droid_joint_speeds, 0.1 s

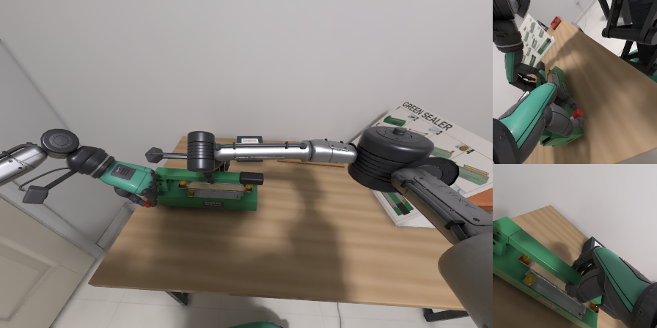R joints 91 22 -89 104 40 -90 91, 527 18 123, 10 -1 -99, 98 -15 11, 25, tips 16 26 124, 20 66 125, 4 66 125, -12 65 122, -28 64 109. L joints 68 61 -62 100 109 -75 -73, 468 199 97, 11 -2 -99, 22 98 0, 6, tips 16 -31 124, 16 -59 125, 7 -45 62, -10 -43 56, -22 -42 51. Torso joints 231. Base. Head -10 33. Camera 150 -15 489, 74 -15 -66, -17 -98 2

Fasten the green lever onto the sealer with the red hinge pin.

[-0.04, -0.02, 0.12, -0.21, 0.30, 0.05, -0.20, 0.89, 0.000, 0.000, 0.000, 0.000, 0.000, 0.000, 0.000, 0.000, 0.000, 0.000, 0.000, 0.000, 0.000, 0.000, 0.000, 0.00, -0.02, 0.00, -0.03, 0.00, -0.01, -0.01, 1.00, 0.000, 0.000, 0.000, 0.000, 0.000, 0.000, 0.000, 0.000, 0.000, 0.000, 0.000, 0.000, 0.000, 0.000, 0.000, 0.000, 0.000, 0.000, 0.00, 0.00, 0.00]
